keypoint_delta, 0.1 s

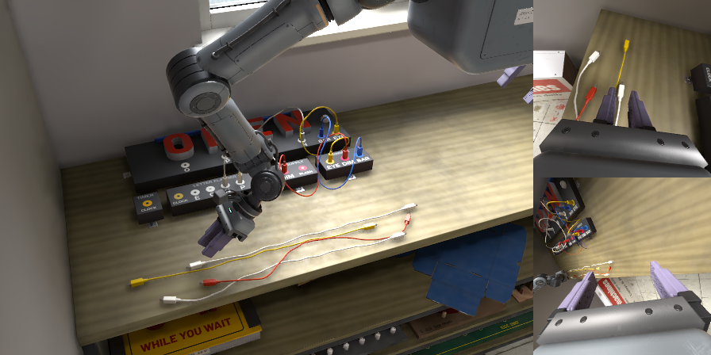R 636 658 1193, -53 85 -5, 84 53 12, 94. L -140 876 855, -68 69 -25, -35 0 94, 25. Base. Camera 897, 0 62 79, 100 0 0

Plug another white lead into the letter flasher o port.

R500500500 L490508496503500494498500507
